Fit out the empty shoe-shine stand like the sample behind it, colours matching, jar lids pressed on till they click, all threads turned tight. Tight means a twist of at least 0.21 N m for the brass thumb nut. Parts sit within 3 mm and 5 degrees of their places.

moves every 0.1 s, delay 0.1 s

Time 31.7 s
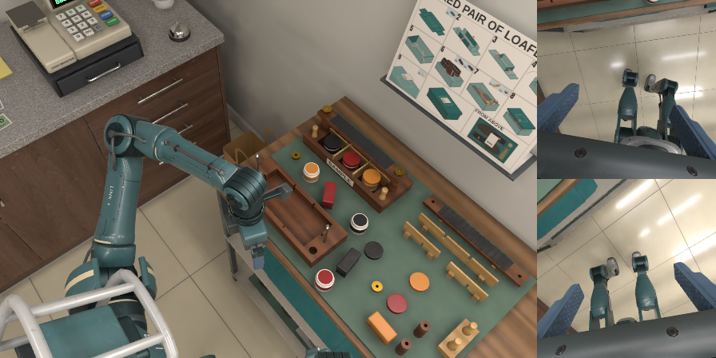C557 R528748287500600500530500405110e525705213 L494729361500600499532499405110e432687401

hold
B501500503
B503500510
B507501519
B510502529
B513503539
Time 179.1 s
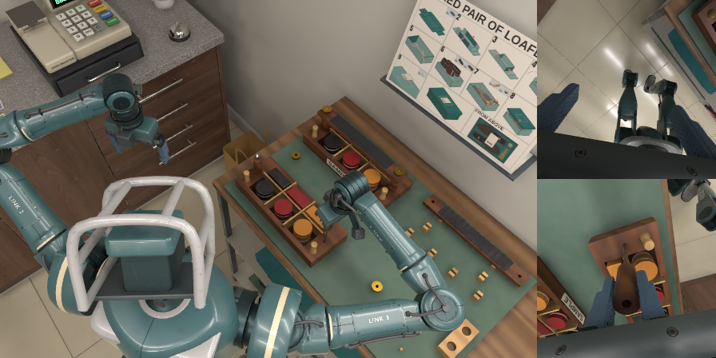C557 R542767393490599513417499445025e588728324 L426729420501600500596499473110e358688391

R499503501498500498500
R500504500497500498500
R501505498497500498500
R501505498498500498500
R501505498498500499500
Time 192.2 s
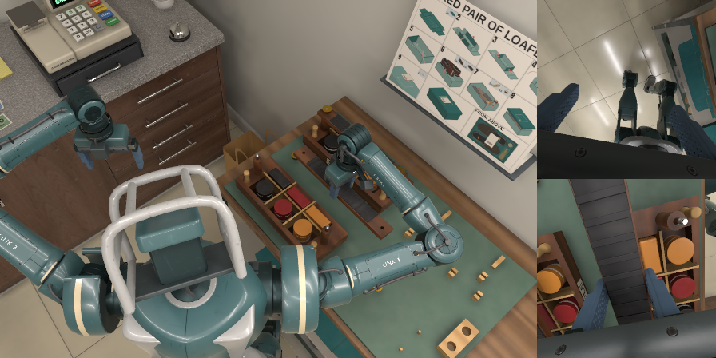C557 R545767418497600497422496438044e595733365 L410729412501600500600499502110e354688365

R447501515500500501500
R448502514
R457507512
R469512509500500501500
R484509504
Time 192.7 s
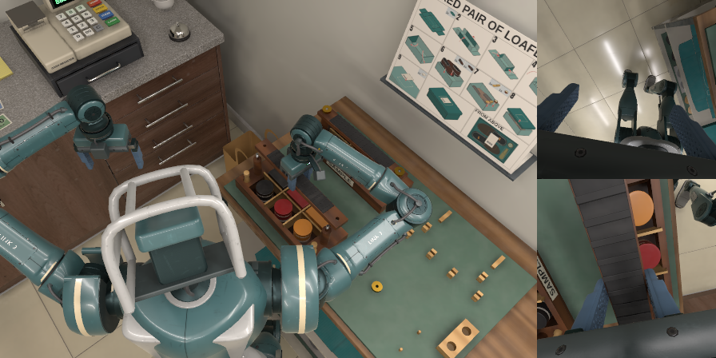C557 R522769424496600497422495438044e585733384 L410729412501600500600499502110e354687365

R495502501
hold
R500499500
hold
R501502500499500501500
R501504499498500502500e503499497
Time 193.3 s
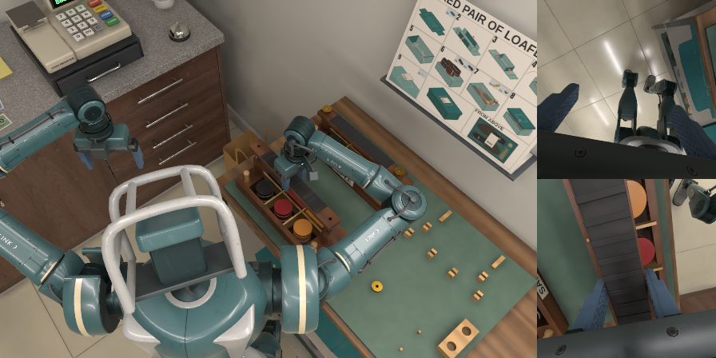C557 R519771424495600496422494438044e583735386 L410729412501600500600499502110e354688365

R501505499498499503500
R500505499498499503500
R499505498
R499504498
R498503498
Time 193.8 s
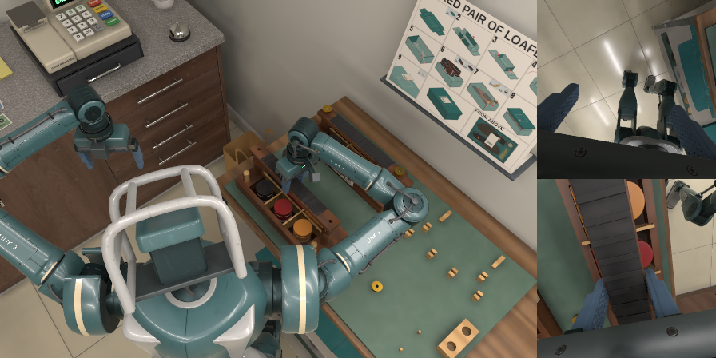C557 R519773424491599493423489438044e584735385 L410729412501600500600499502110e354688365

R497502498
R496502498501500499500
R496502498501500498500
R498503499
R502503500501500499500
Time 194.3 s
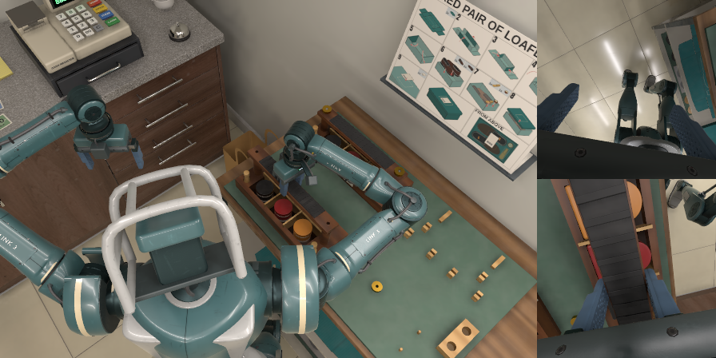C557 R518775423493600495422491438044e583735386 L410729412501600500600499502110e354688365

R503504500
R504504501
R503504501
R503504501
R503504502
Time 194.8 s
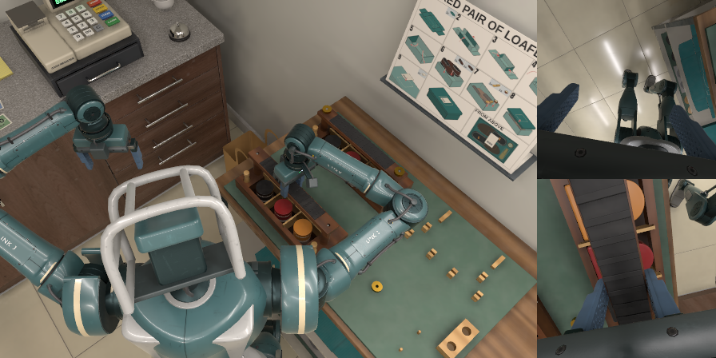C557 R518777423493600495422492438044e584736385 L410729412501600500600499502110e354688365

R502503503
R501503504501500498500
R501503504
R501502503501500498500
R501501502502500497500
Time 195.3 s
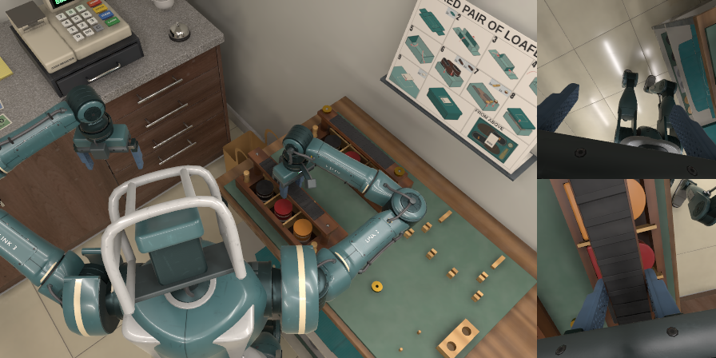C557 R518778423495600496422494438044e583737386 L410729412501600500600499502110e354688365

R501502501503500497500
R501503500503500497500
R501502500502500497500
hold
R500500500
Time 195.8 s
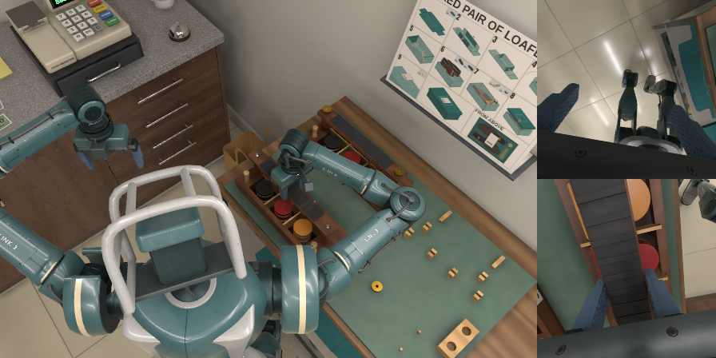C557 R518779423500600500422500438044e582737386 L410729412501600500600499502110e354688365

hold
hold
R500502500
R500505500
R500504500
R500502500
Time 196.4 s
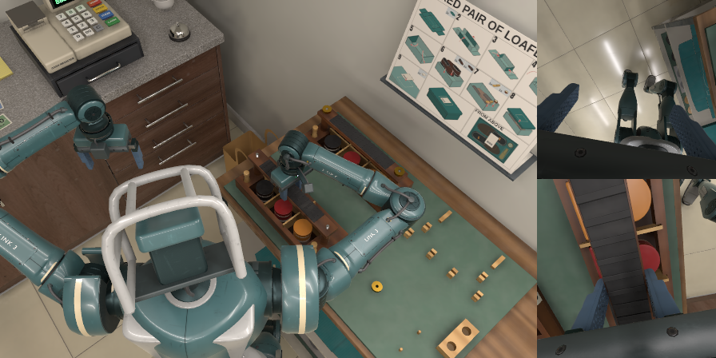C557 R518781423500600500422500438044e583737386 L410729412501600500600499502110e354688365

hold
hold
R500501500500500500513
hold
hold
hold
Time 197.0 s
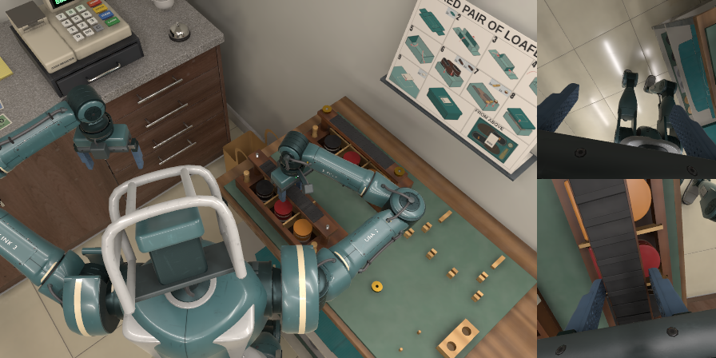C557 R518781423500600500422500438057e583737386 L410729412501600500600499502110e354688365

R501491500
R501475499
R505468495500496500492
R515473487500489500500
R524482481500485500500
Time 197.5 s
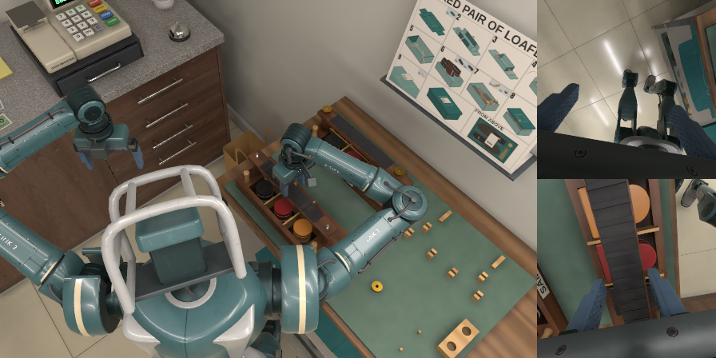C557 R520771422500600500425500434049e583734386 L410729412501600500600499502110e354688365

R527491478500483500500
R527496477499482500500
R528498477499481500500
R528498477500482500500
R528498477500482500500
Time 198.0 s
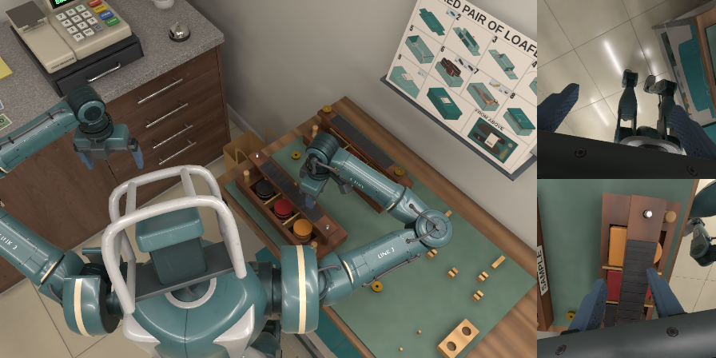C557 R537767408499600500454500411049e595733365 L410729412501600500600499502110e354688365

R528499477499482499500
R528502477499482499500
R528507477500482500500
R528513477500481500500
R528518478500481500500
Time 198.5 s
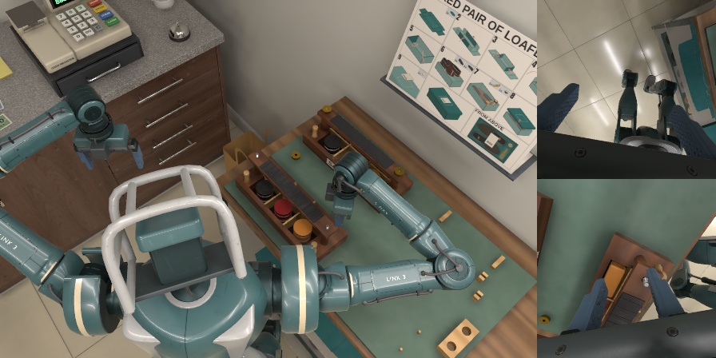C557 R552769396500600500487500401049e601732341 L410729412501600500600499502110e354688365

R528521478499482500500
R527523477499482500500e496496452
R526525475500481500500e492499452
R524525473500481499500e489497454
R522525471500482499500
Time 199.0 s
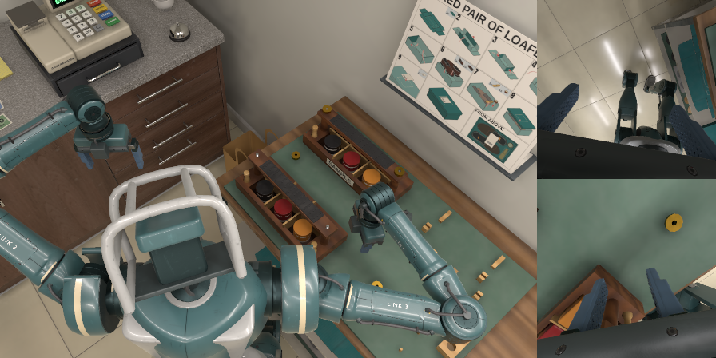C557 R567783382500600500522500402049e597730314 L410729412501600500600499502110e354688365

R520525470500482500500
R519525468500482500500
R516523470500483500500
R512519474499485500500e484496474
R508512482499490499500
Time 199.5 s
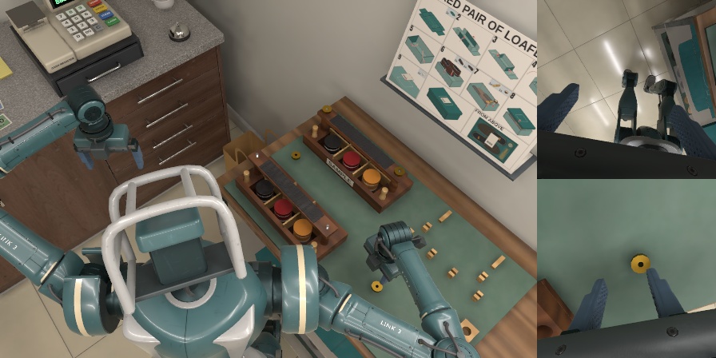C557 R576795366500600500552500414049e587726293 L410729412501600500600499502110e354687365

R504505492
R501501498500499500500
hold
R500500501
R500506501
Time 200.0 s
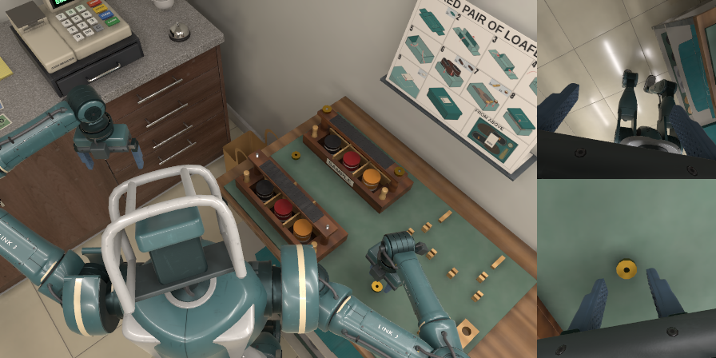C557 R577797364500600500555500416049e586726291 L410729412501600500600499502110e354687365

R500517500
R499524500
R500524500
R500517500e503505503
Re501504501
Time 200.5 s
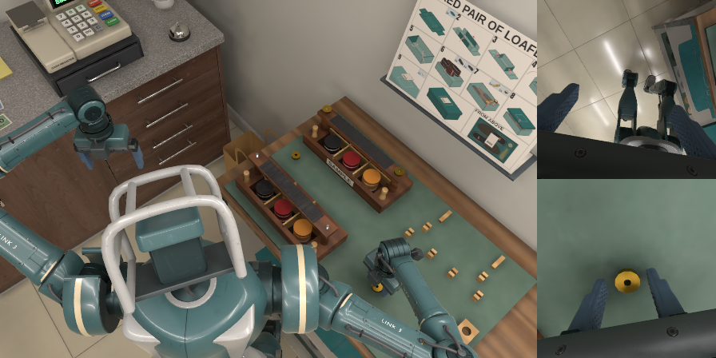C557 R577807364500600500555500416049e588726295 L410729412501600500600499502110e354688365

R500501500
hold
R500500500500500500460
R500500500500500500460
R500500500500500500460
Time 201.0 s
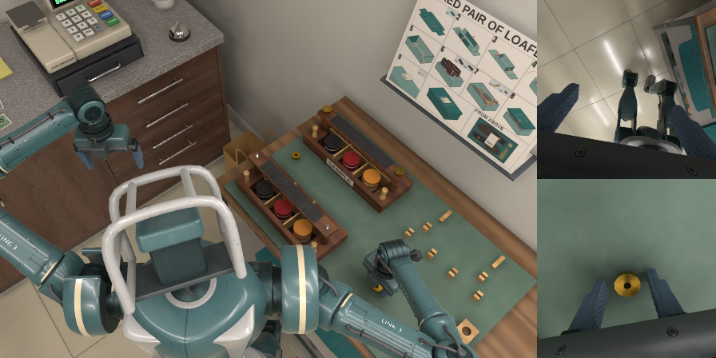C557 R577807364500600500555500416039e588726295 L410729412501600500600499502110e354688365

R500501500500500500461
hold
R500500500
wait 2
R499486505500498500500
R497471511499494500500
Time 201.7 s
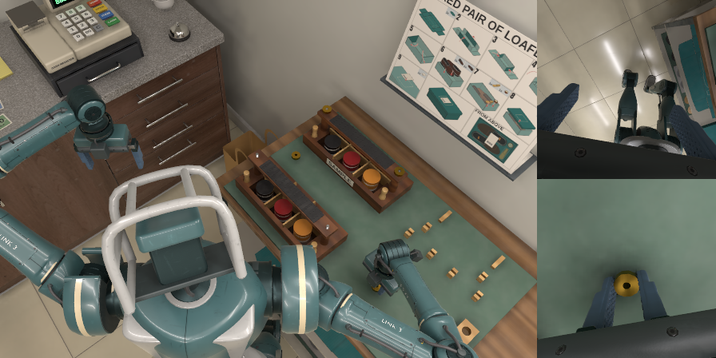C557 R577807365500600500555500417027e588726295 L410729412501600500600499502110e354688365

R493466518498489501500
R490467524497485501500e515506526
R486469525496483500500e518509533
R483470523497482501500e516509534
R480471520497482501500
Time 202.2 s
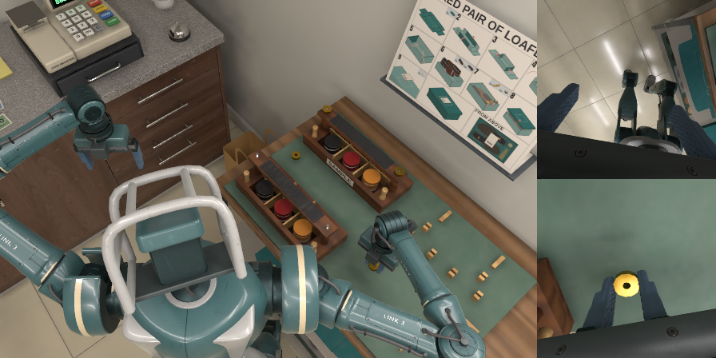C557 R572791374500600496572497431027e594728305 L410729412501600500600499502110e354688365

R478471518497483501500
R477472518496483501500
R477472518496483502500
R477474518497483502500
R476477517497483502500
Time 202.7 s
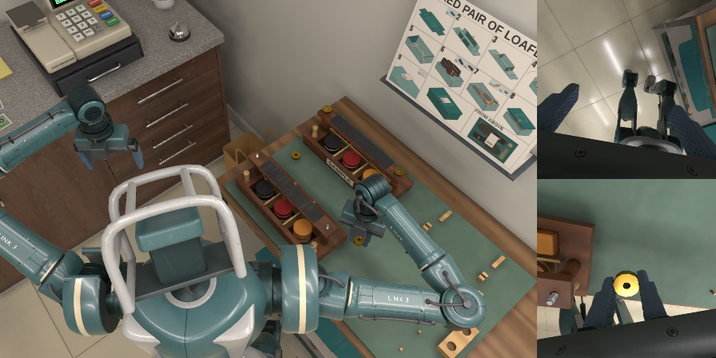C557 R561775385501599489591495458027e600731328 L410729412501600500600499502110e354687365

R476483517497483503500
R477488518497483503500
R477494518496483503500
R478499517497484503500
R482505513498487502500
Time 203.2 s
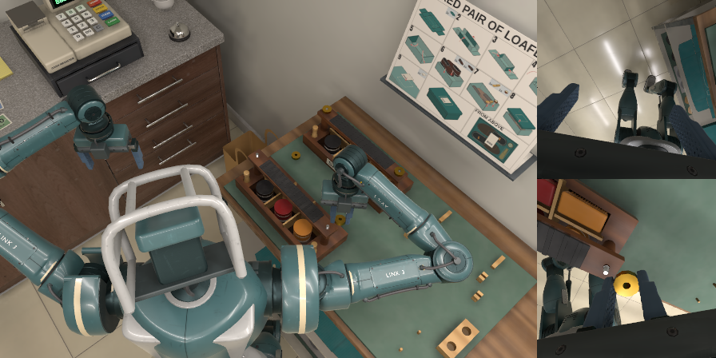C557 R546766395500598482600498494027e598732356 L410729412501600500600499502110e354687365

R488509509499491501500
R494507505499495501500
hold
hold
hold
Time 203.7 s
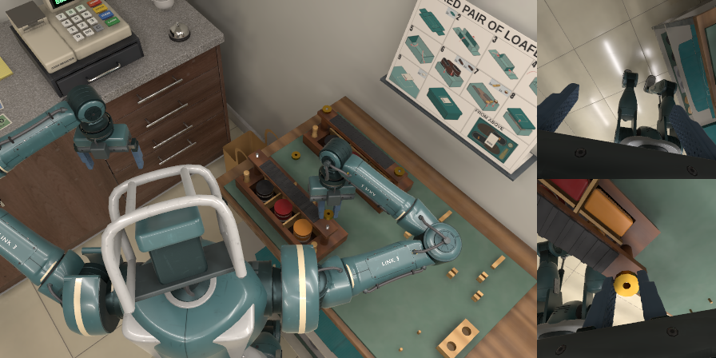C557 R542769398501598481600500506027e597733361 L410729412501600500600499502110e354687365

R500505494
R500511489
R500510491
R500506495
R500503497
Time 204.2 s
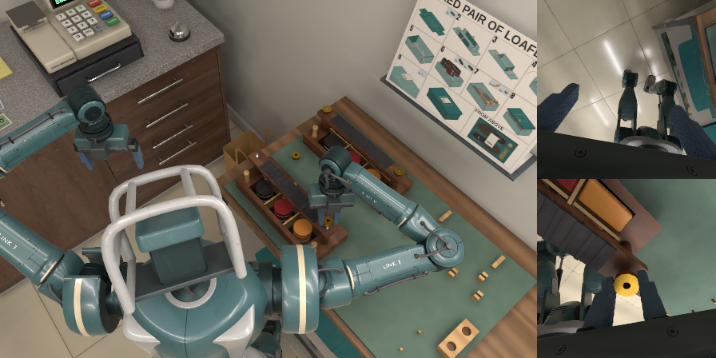C557 R542772395501598481600500506027e598734358 L410729412501600500600499502110e354687365

R500502497
R500502496501500500500
R500502495504500501500
R500501497508500501500
R500501498510500500500
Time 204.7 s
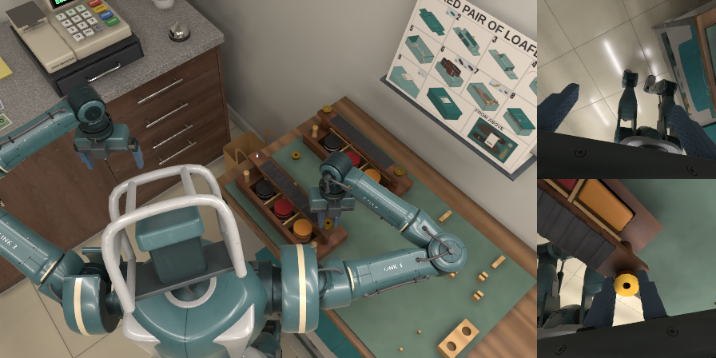C557 R542773394500599486600501505027e598734355 L410729412501600500600499502110e354687365

R500502499509500500500
R500503500507500501500
R500502500504500500500
hold
R500500500500500500500
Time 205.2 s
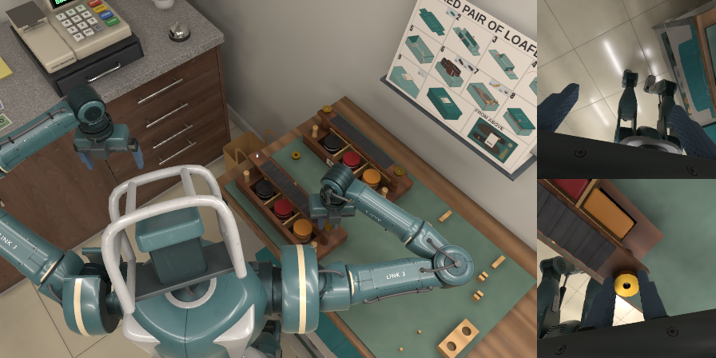C557 R542774394500600500600500506027e600733348 L410729412501600500600499502110e354687365

hold
R500500500500504500500
R500500500500523500500
R500500500500543500500
R500501500500552500500
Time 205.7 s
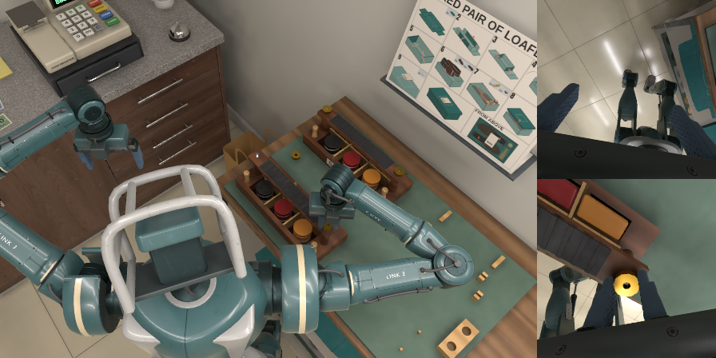C557 R542774394499600499596500472027e600733348 L410729412501600500600499502110e354687365

R500501500500554500500
R500501500500554500500
R500500500500554500500
R500501500500555500500
R499501500499555500500
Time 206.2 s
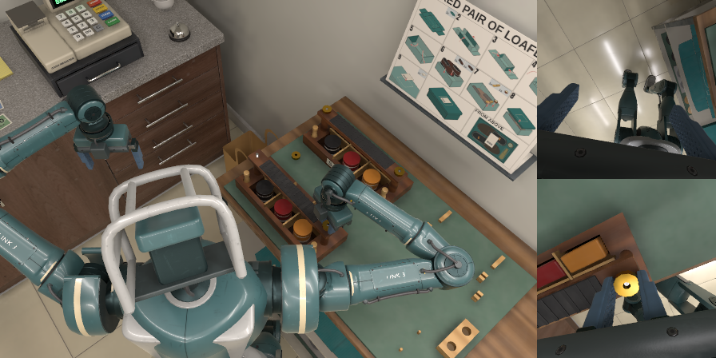C557 R542775394499600500535500406027e600733347 L410729412501600500600499502110e354687365

R499502500499554500500
R499502501499554500500
R499502501499554500500
R499502501500554500500
R500502501500555500500
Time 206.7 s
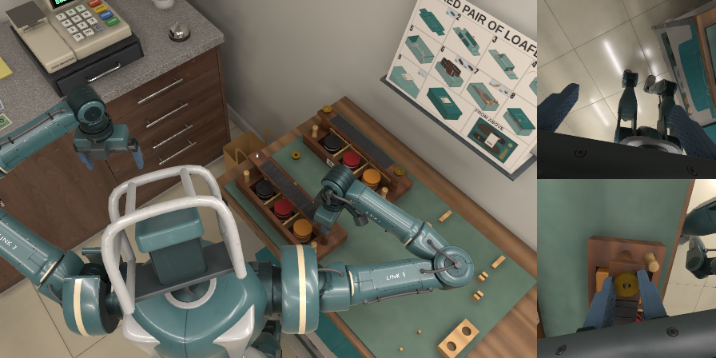C557 R542775393499600500430499428027e600733347 L410729412501600500600499502110e354687365

R500502501499555500500
R500502501500554500500
R500502501500554500500
R500502502499555500500
R500502502499555499500
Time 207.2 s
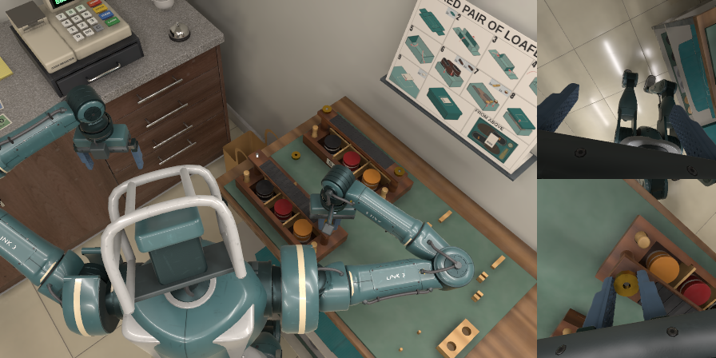C557 R542775393499600499403499523027e600733347 L410729412501600500600499502110e354687365

R500502502500554499500
R501502501500554499500
R501502501500555499500
R501502501500555499500
R501502501499554499500
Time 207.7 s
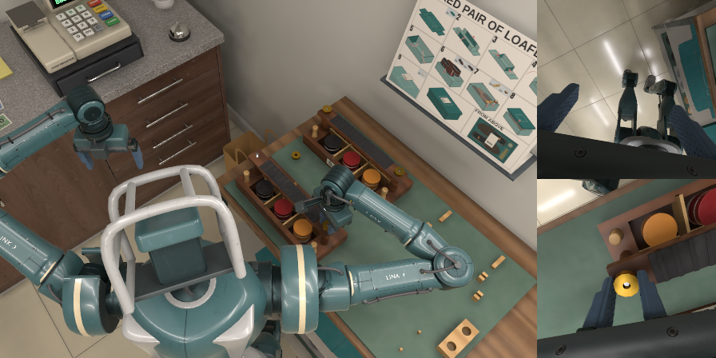C557 R542775393499600500461500592027e600733347 L410729412501600500600499502110e354687365

R501502501499547499511
R501502501499509500500e500497500 Le500501500
R501501500500467500500
R500499500501448500500
R500500499500445500500
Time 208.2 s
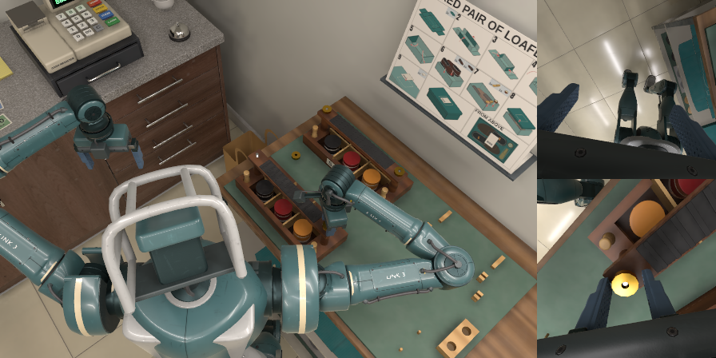C557 R542775394499600500474500597038e600733347 L410729412501600500600499502110e354688365

R500500500500445500500
R500500500500445500500
R500500500500445500500
R500500500500444500500
R500500500500445501500
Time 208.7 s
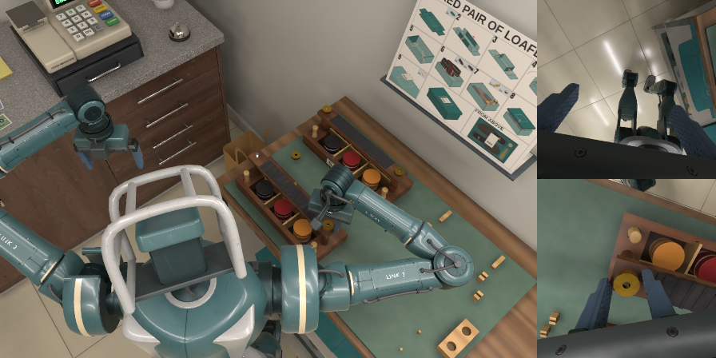C557 R542775394500600499403500526038e600733347 L410729412501600500600499502110e354688365

R500500500500445501500
R500500500501445500500
R500500500501445500500
R500500500500445500500
R500500500500445500500
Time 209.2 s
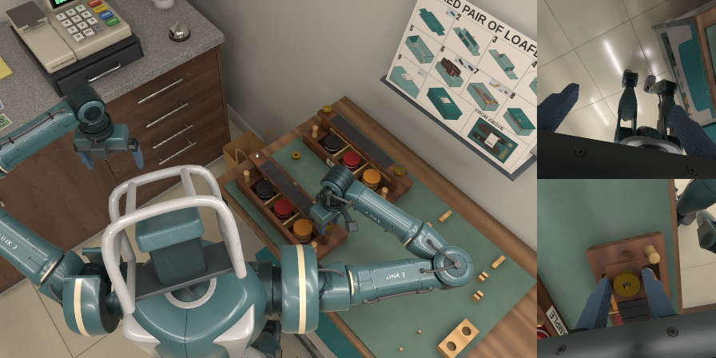C557 R542775394500600500429499429038e600733347 L410729412501600500600499502110e354688365

R500500500500445501500
R500500500500445501500
R500500500500445500500
R500500500500444500500
R500500500500445500500
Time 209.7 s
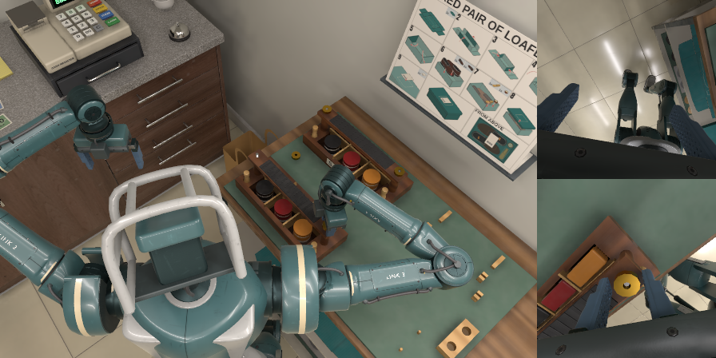C557 R542775394499600499526500403038e600734348 L410729412501600500600499502110e354688365

R500500500500445500500e500497499 Le500500500
R500500500500445501500
R500499500500445501500
R500500500500445500500
R500500500500444500462
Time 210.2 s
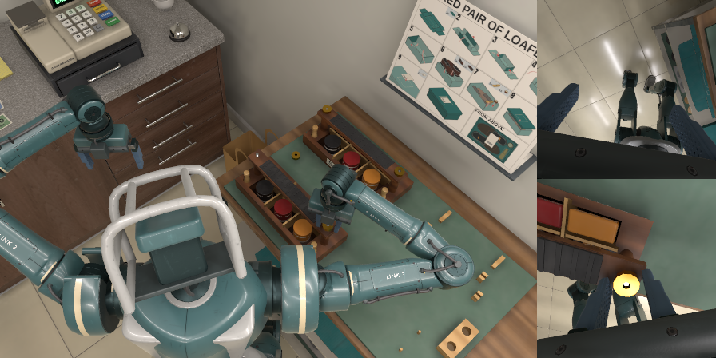C557 R542775394499600499597501474038e600733347 L410729412501600500600499502110e354688365

R500500500500445500500
R500500500500449501500
R500500500500468500500
R500500500500489500500
hold
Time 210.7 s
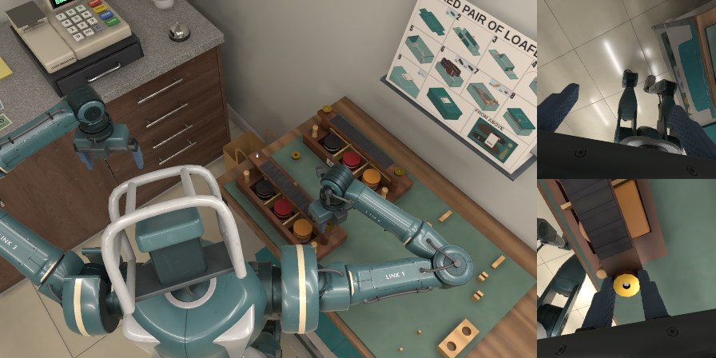C557 R542775394500600499586501552029e600733348 L410729412501600500600499502110e354688365

hold
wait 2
R500500500500523500500
R500500500500546500500
R500500500500554500500
R500500500500555500500
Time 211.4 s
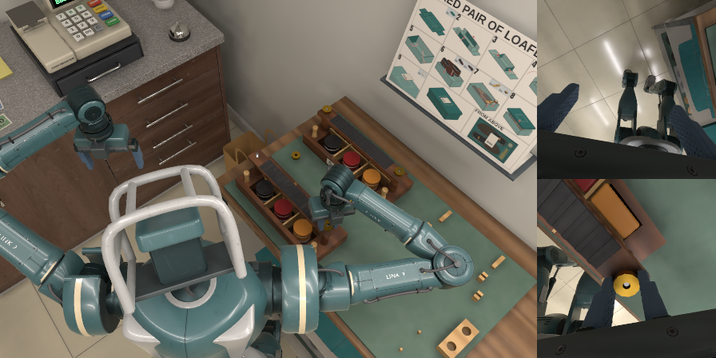C557 R542775394499600499599501510029e600733348 L410729412501600500600499502110e354688365

R500500500500555499500
R500500500500555499500
R500500500500555500500
R500500500500555500500
R500500500499556500500
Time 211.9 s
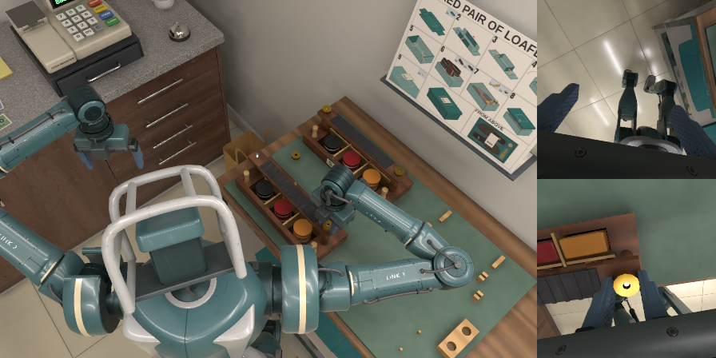C557 R542775394499600500550500413029e600733347 L410729412501600500600499502110e354688365

R500500500499555500500
R500500501500555499500
R500500501500556499500
R500500501499556500500
R500500501499555500500e500497500 Le500500499
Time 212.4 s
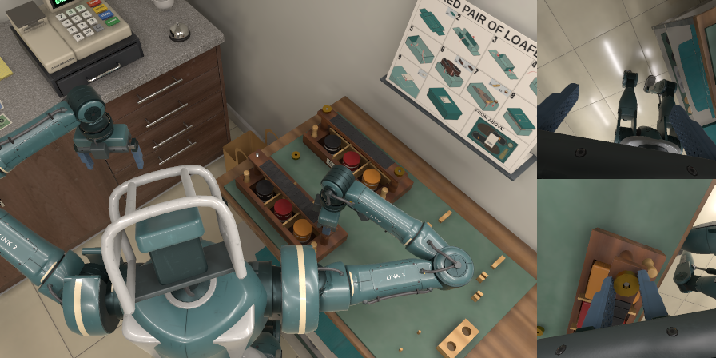C557 R542775393499600500459499409029e600734347 L410729412501600500600499502110e354688365

R500500501500555500500
R500500501500555500500
R500500501500555499500
R500500501500555499500
R500500501500556500500
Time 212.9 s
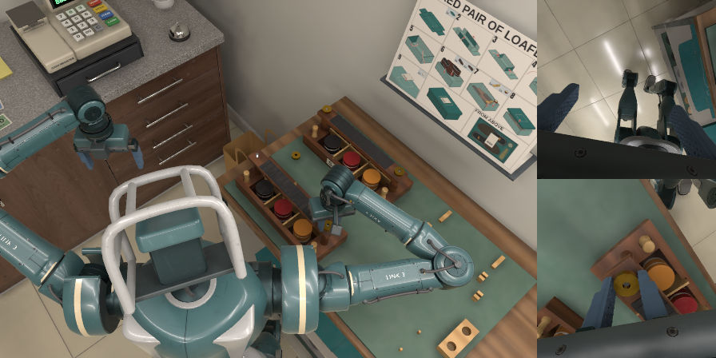C557 R542775394499600500400499500028e600733347 L410729412501600500600499502110e354687364

R500500500500556500500
R500500500500555500500
R500500500499555500500
R500500500499555500500
R500500500500555500500
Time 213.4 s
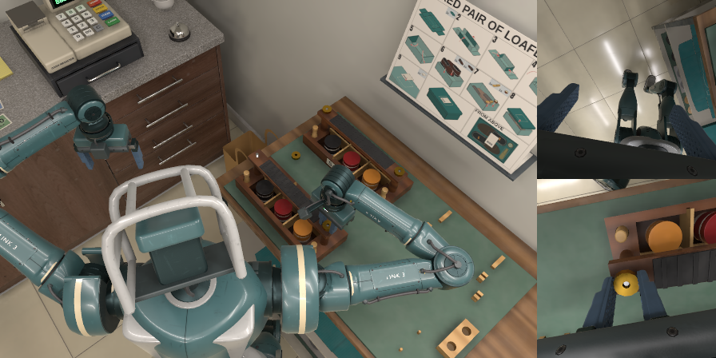C557 R542775394499600500441500581027e600733347 L410729412501600500600499502110e354687364

R500500500499555499500
R500500501499548500511
R500500501500509500500
R500501500500467500500
R500501499500448500500
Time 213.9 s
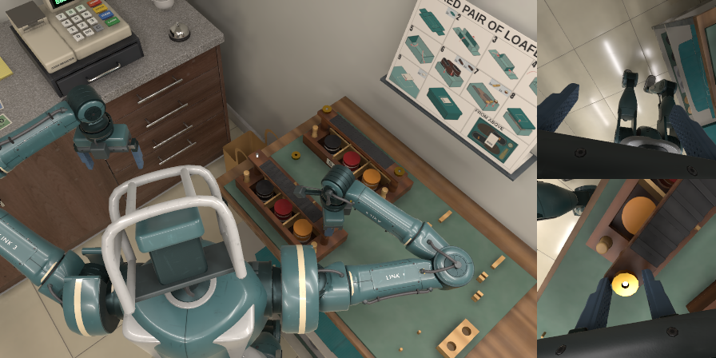C557 R542775394499600500484500599038e600733347 L410729412501600500600499502110e354687364

R500500500500445500500
R500500500500445500500
R500500500500445500500
R500500500500445500500
R500500500500445500500e500498499
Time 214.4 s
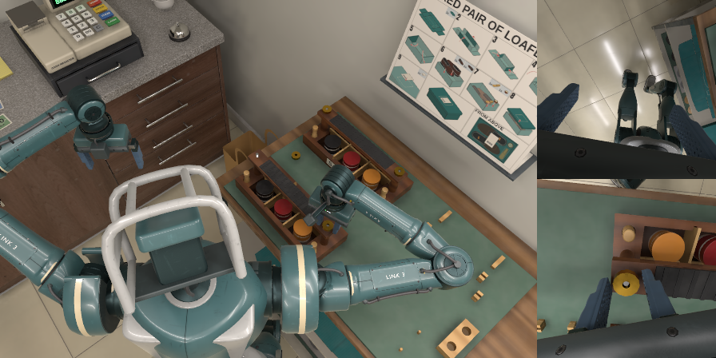C557 R542775394499600499411500545038e600734348 L410729412501600500600499502110e354687364

R500500500500445500500
R500500500500445501500
R500500500500445501500
R500500500501445500500
R500500500501444500500
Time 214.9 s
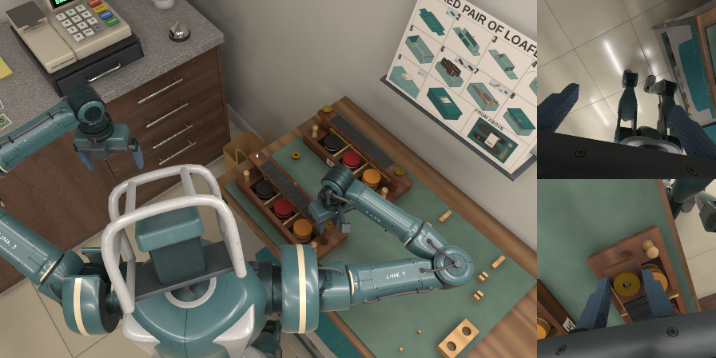C557 R542775394499600500422499437038e600733348 L410729412501600500600499502110e354687365

R500500500500444500500
R500500500500445500500
R500500500500445501500
R500500500500445501500
R500500500500445500500
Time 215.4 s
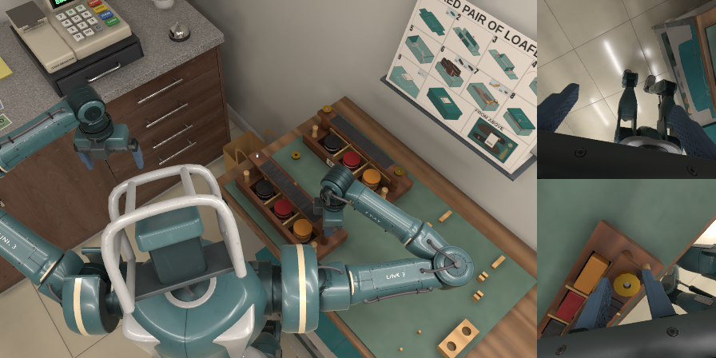C557 R542775394499600499516500401038e600734347 L410729412501600500600499502110e354687365

R500500500500445500500
R500500500500445500500
R500500500500445500500
R500500500500445500500
R500500500500445501500e500496498 Le500501500
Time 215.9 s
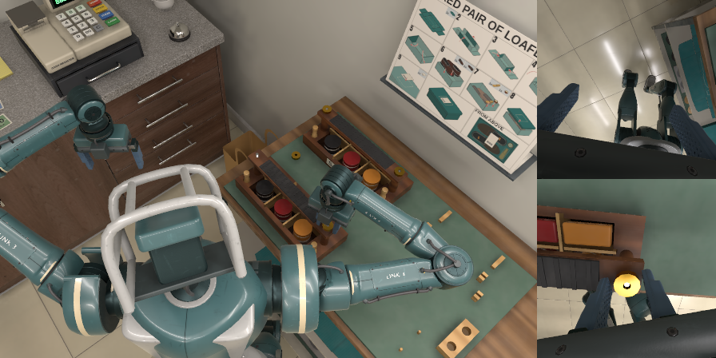C557 R542775394500600499589500455038e600734348 L410729412501600500600499502110e354687365

R500500500500445501462
R500499500501444500500
R500500500500448500500
R500500500500467500500
hold
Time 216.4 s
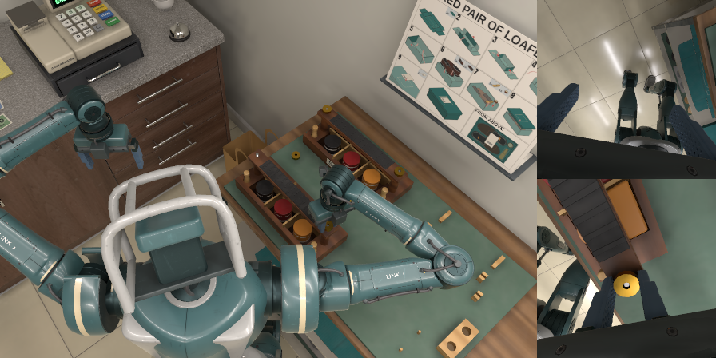C557 R542775394499600499587501549028e600733348 L410729412501600500600499502110e354687365

hold
hold
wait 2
R501500500500523500500
R501500500500546500500
R500500500500555500500
